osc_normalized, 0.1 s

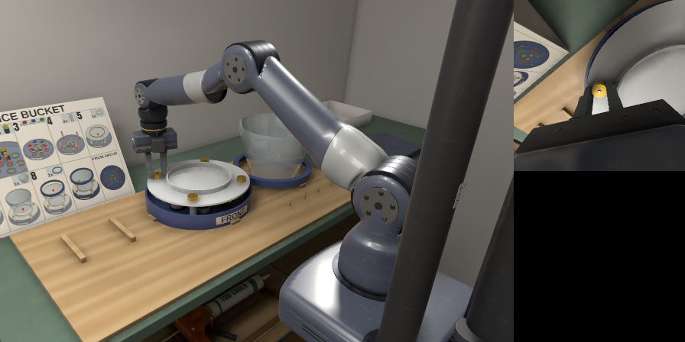R 694 96 97, 0 0 -100, -31 -95 0, 26. Base. Camera -206 607 583, 64 -64 -42, -69 -72 4

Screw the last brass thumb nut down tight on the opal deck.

[0.000, 0.000, 0.000, 0.000, -0.001, -0.162, 1.00, 0.000, 0.000, 0.000]
